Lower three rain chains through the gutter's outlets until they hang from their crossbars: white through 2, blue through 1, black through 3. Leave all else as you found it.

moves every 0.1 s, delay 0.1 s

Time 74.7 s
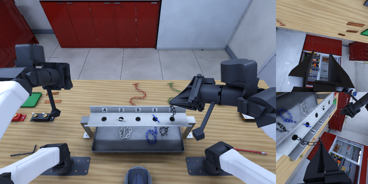C550 R526601323429551548442419501003 L421617357500571570400500500047 E500550

R499514502
R499506502499500499500
hold
hold
hold
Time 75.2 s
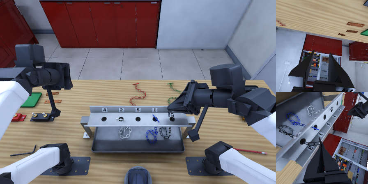C550 R526608323431557544439421506003 L421617357500571570400500500047 E500550

hold
hold
hold
hold
hold
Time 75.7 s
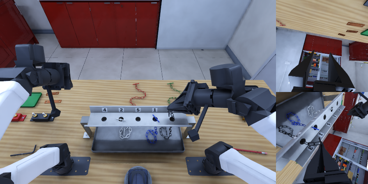C550 R526608323431557544439421506003 L421617357500571570400500500047 E500550

hold
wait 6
R500500501
R500503501
R500506501
R500509501
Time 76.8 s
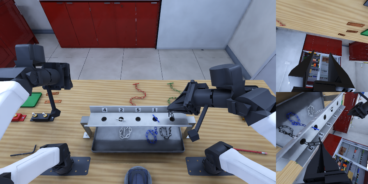C550 R526609323431557544439421506003 L421617357500571570400500500047 E500550

R499510501
R500512501500500500500
R501513501
R501513500
R501512500
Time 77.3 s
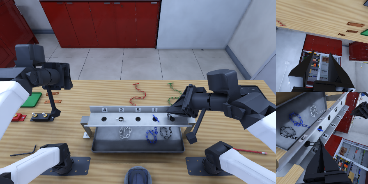C550 R526614323431557544439421506003 L421617357500571570400500500047 E500550

R500509500501500501500
R500506500501500501510
hold
hold
hold
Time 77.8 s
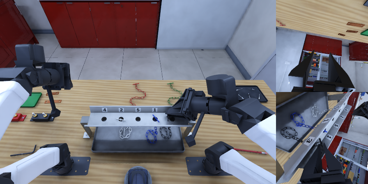C550 R526618323431557545439421506013 L421617357500571570400500500047 E500550

hold
hold
hold
R501500500
R505496497
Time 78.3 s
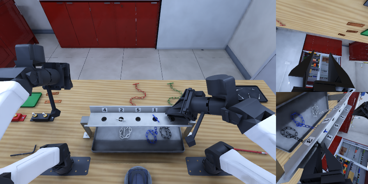C550 R526618323431557545439421506013 L421617357500571570400500500047 E500550

R511489493
R518473488
R524457488501498498512
R526450499506495490500
R526450513512491482515
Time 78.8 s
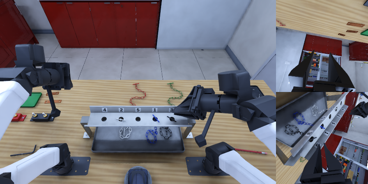C550 R533609321431557545438421506021 L421617357500571570400500500047 E500550

R525455523516489476500
R524460527517488474507
R522468526515489476500
R519474522512491480500
R514482514508494486500
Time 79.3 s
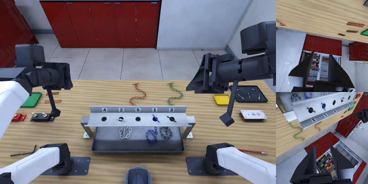C550 R544589330445567550417449478043 L421617357500571570400500500047 E500550

R509490508505497492500
R504496503502498496500
hold
hold
hold
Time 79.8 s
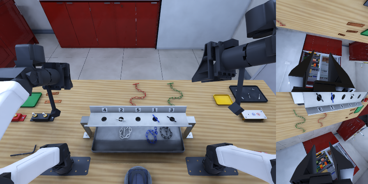C550 R547584334451570553413462469043 L421617357500571570400500500047 E500550

hold
hold
hold
hold
hold
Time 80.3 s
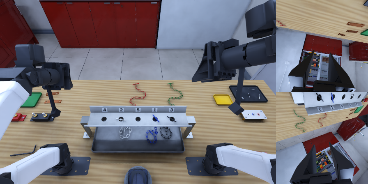C550 R547584334451570553413462469043 L421617357500571570400500500047 E500550

hold
hold
hold
hold
hold
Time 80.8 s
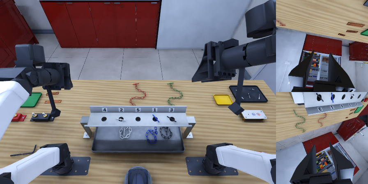C550 R547584334451570553413462469043 L421617357500571570400500500047 E500550

hold
hold
hold
hold
hold
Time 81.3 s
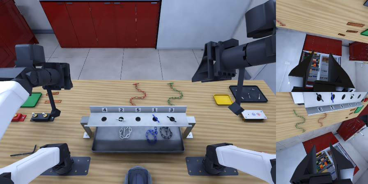C550 R547584334451570553413462469043 L421617357500571570400500500047 E500550

done
